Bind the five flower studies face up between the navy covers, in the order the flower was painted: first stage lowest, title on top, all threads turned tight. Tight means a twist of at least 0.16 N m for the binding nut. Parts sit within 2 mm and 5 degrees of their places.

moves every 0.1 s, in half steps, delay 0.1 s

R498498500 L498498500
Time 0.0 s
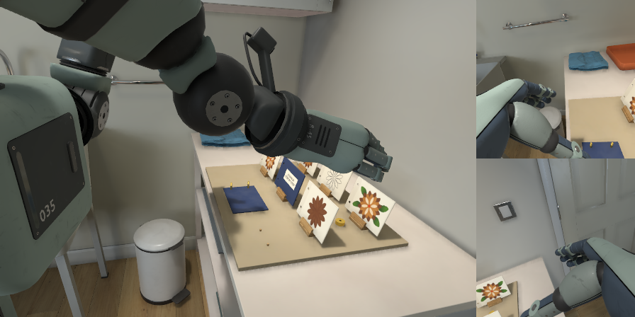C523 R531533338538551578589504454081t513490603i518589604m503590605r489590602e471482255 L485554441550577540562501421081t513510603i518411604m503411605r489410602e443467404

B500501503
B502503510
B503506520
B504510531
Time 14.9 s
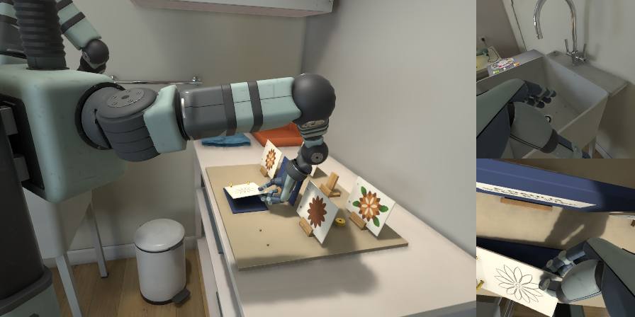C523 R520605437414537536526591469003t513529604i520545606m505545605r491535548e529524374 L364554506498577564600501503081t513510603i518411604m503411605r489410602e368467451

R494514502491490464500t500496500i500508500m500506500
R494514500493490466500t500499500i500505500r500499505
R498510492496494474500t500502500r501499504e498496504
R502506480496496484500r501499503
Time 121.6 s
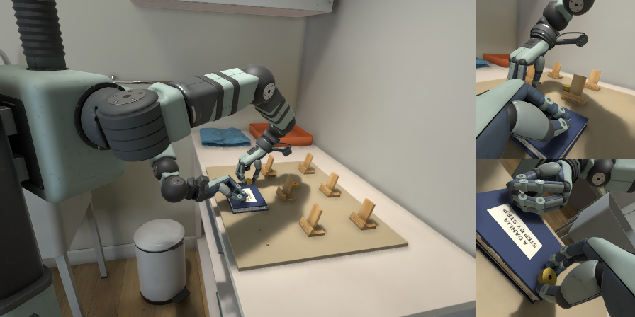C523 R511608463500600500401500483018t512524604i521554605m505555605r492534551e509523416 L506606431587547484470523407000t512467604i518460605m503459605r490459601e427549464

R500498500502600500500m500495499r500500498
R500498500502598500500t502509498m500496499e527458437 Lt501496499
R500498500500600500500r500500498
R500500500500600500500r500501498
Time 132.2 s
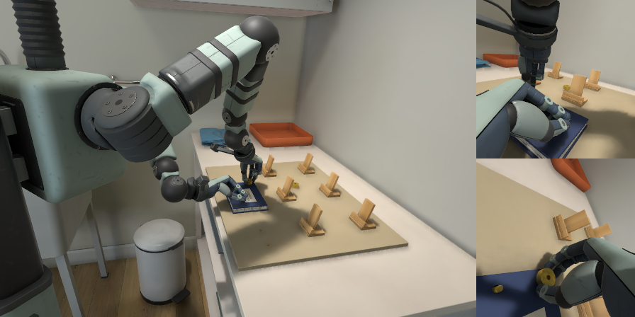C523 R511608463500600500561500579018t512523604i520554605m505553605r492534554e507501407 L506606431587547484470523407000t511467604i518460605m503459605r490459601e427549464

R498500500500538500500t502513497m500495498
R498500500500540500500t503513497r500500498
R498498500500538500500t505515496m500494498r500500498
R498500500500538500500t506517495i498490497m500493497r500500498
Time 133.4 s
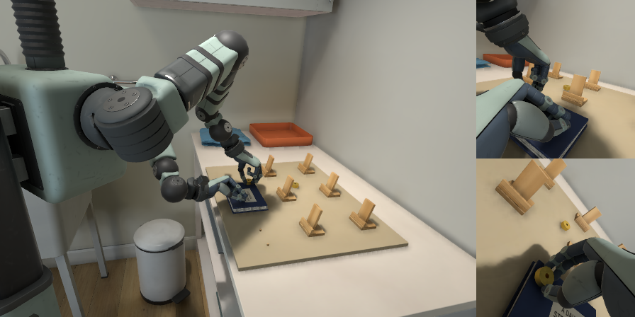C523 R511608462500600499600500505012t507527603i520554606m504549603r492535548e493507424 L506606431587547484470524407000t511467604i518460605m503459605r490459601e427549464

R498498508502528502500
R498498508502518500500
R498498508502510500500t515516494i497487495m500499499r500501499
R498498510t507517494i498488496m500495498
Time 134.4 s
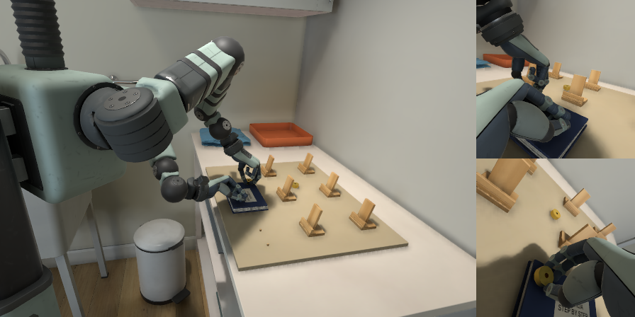C523 R511608462500600500599500486008t505529602i521553605m504547603r492536547e491510427 L506606431587547484470524407000t511467604i518460605m503459605r490458601e427549464

Rt508488502i500508500m501513502r500499507 Lt501496499
Rt508490501i499507499
Rt502495500i499503499m500503500
Rt500499500i500501500
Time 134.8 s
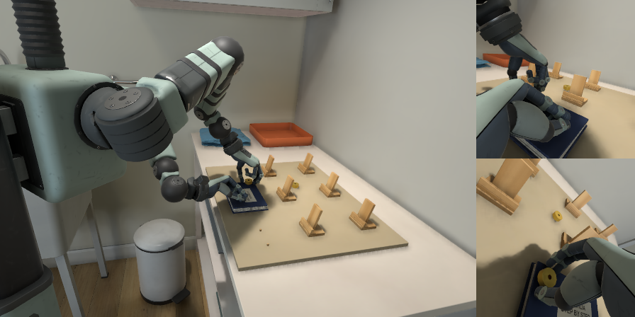C523 R511608463500600500599500486031t513518604i520561605m506561605r492534555e490510427 L506606431587546484470523407000t511467604i518460605m503459605r490459601e427549464

Lt501497499
Rt499501500
Ri500499500
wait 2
R500500500500486500500
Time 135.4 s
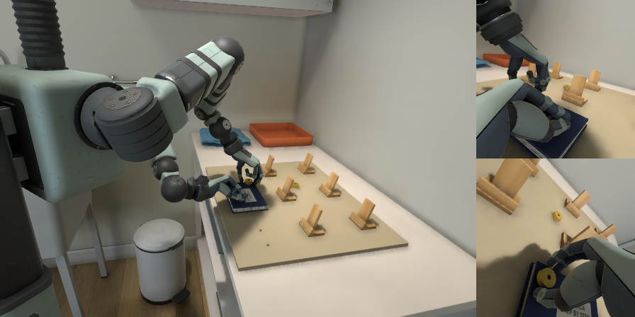C523 R511608463500600500599500486033t513517604i520562605m505562605r492534555e491510427 L506606431587546484470523407000t511467604i518460605m503459605r490459601e427549464

R500500500500470500500
R500500500500448500500
R500500500500430500500
R500498498500422500500
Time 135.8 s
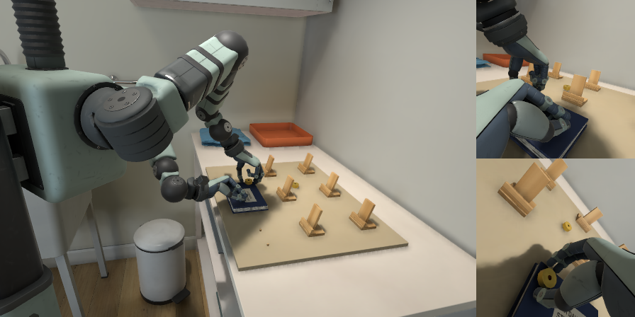C523 R511608463500600500599500516032t513517604i520561605m505562605r492534555e493507424 L506606431587546484470523407000t511467604i518460605m503459605r490459601e427549464

R500498498500424500500t500501500i500498500m500499500
R500500500500442500500t500505500i500495500m500496500
R500500500500462500500
R498500500500480500500t500504500i500495500m500496500
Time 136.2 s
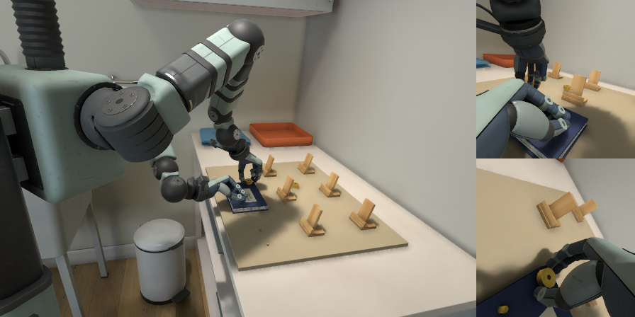C523 R511608463500600500580500560027t513519604i520558605m505560605r492534555e501502415 L506606431587547484470523407000t511467604i518460605m503459605r490458601e427549464

Rt500504500i500495500m500496500
R500498500t500504500i500495500m500496500 Li500499500
R500498500500500500500t500499500i500499500m500496500
Rm500496500
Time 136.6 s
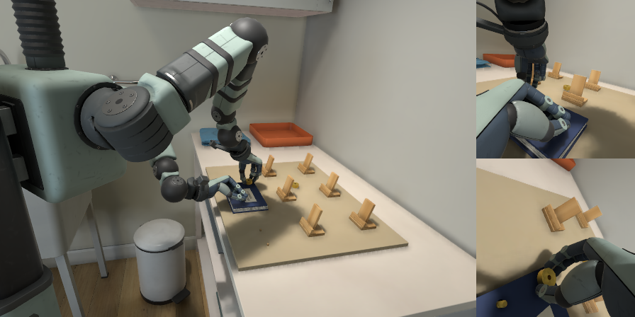C523 R511608463500600500576500565021t513521605i521555606m505555605r492534555e502501413 L506606431587547484470523407000t511467604i518460605m503459605r490459601e427549464

Rt500502499i499498499m500501500
R500500498500506500500t501511497i499493498m500497498r500500499
R500500498500512500500t501518495i498490497m500493497r500500497
R498500500500520500500t501518495i498490497
R498500500500528500500i498490497
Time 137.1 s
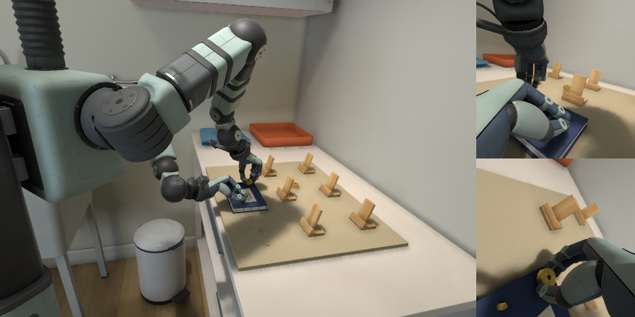C523 R511608463500600500580500560018t512523604i520554605m506553604r492534554e502501414 L506606431587547484470523407000t511467604i518460605m503459605r490459601e427549464

R500500500500532500500t503517495r500500498
R500500500500534500500t505518495i499489497m499492497r500500498
R500500498500534500500t507521493m499491496r500500498e484516522
R500500498500534500500t508523492i498488496m499490496r500500498
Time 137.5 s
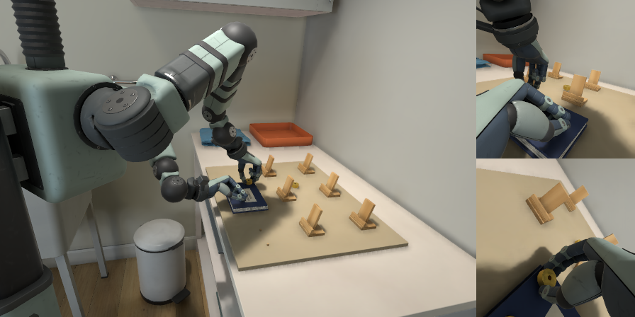C523 R511608463500600500592500539017t508524604i521552605m505554605r492534551e497503419 L506606431587546484470523407000t511467604i518460605m503459605r490459601e427549464

R500500498500534500500t509523492r500500498
R500500498500534500500t511523492r500500498
R500500498498534500500m499489495r500501498
R500500496498534500500
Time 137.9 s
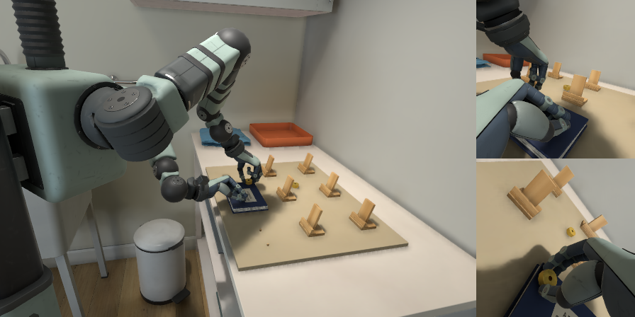C523 R511608464500600501599500515016t511524604i521551605m505555605r492534549e494506423 L506606431587546484470523407000t511467604i518460605m503459605r490459601e427549464

R500500494500532500500
R500500494500532500500
R500500494498526500500m500487494r499501499
R500500494498516500500
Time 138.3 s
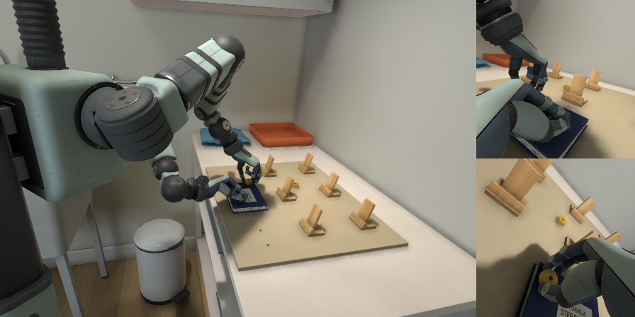C523 R511608464500600501600500492015t511525604i521551605m504555605r492535548e491509426 L506606431587546484470523407000t511467604i518460605m503459605r490459601e427549464

R500500494500508500500
hold
hold
Rt507517494i497492497m500490496 Li500499500
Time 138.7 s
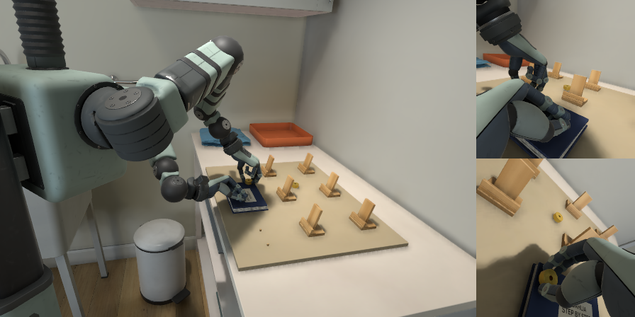C523 R511608464500600501599500487015t510525604i521551605m504555605r491536547e490510427 L506606431587546484470523407000t511467604i518460605m503459605r490459601e427549464

Rt502506499i499497499m500497499
Rt499500500i500500499m500501500
Rt499499500i500500499
Ri499500500m500501500
Rt499499500i499500500m500501500
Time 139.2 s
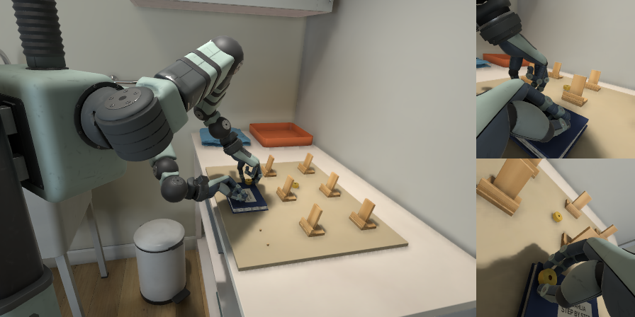C523 R511608463500600501599500486019t511523604i522553605m504557605r491536547e490510427 L506606431587546484470523407000t511467604i518460605m503459605r490459601e427549464

Rt499497500i500502500m500503500
Rt500493500i500508500m500506500r500499502
R500500498t501494500i499509500m501505500r500499504 Li500498500
Rt502497500i498507500m501502500r501499504 Lt500497499
Ri498502500r501499505
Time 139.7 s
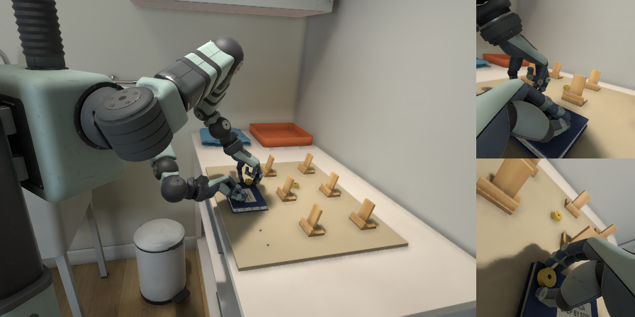C523 R511608463500600500599500487031t511518604i522560605m504562605r491535549e490510427 L506606431587547484470523407000t511467604i518460605m503459605r490459601e427549464

Ri499499500r500499504
Rr500499504
Lt501497499
hold
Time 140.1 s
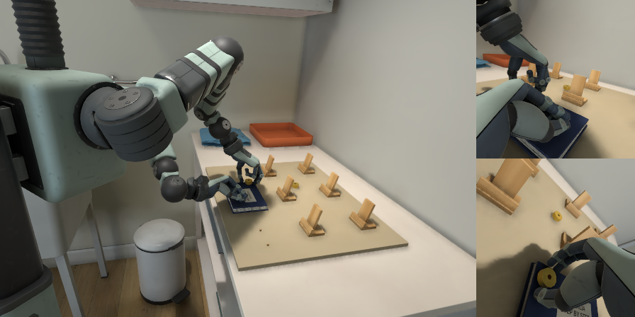C523 R511608463500600500599500487032t512517604i520562605m505562605r491534554e490510427 L506606431587547484470523407000t511467604i518460605m503459605r490459601e427549464

hold
R500500500500488500500
R500500500500472500500
R500498498500450500500
